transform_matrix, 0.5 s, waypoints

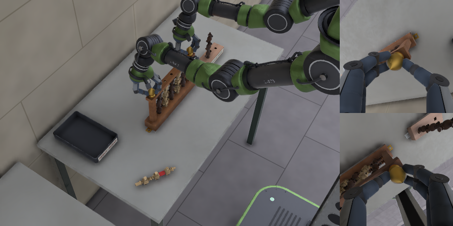R 693 -135 221, -13 -24 -96, -41 -87 28, 19, tips 0 -18 144, 12 18 146, -12 18 146. L 692 145 222, -18 -21 -96, 59 76 -28, 18, tips 0 17 143, 12 -18 145, -12 -19 146. Base. Camera 9 1022 1481, 35 -52 -78, -83 -56 0
right matrix: 0.901 -0.413 -0.129 0.693 -0.433 -0.868 -0.244 -0.135 -0.011 0.275 -0.961 0.221; gripper: 0.019; thumb: 0.000 -0.018 0.144; index: 0.012 0.018 0.146; middle: -0.012 0.018 0.146
left matrix: -0.788 0.589 -0.177 0.692 0.615 0.759 -0.214 0.145 0.008 -0.278 -0.961 0.222; gripper: 0.018; thumb: 0.000 0.017 0.143; index: 0.012 -0.018 0.145; middle: -0.012 -0.019 0.146
base: 0.000 0.000 0.000

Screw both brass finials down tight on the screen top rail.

right matrix: 0.309 -0.917 -0.253 0.697 -0.951 -0.298 -0.082 -0.138 0.000 0.266 -0.964 0.222; gripper: 0.006; thumb: 0.000 -0.015 0.143; index: 0.012 0.017 0.145; middle: -0.012 0.016 0.145
left matrix: -0.091 0.959 -0.268 0.695 0.996 0.088 -0.024 0.142 0.001 -0.269 -0.963 0.223; gripper: 0.005; thumb: 0.000 0.014 0.142; index: 0.012 -0.015 0.145; middle: -0.012 -0.016 0.145
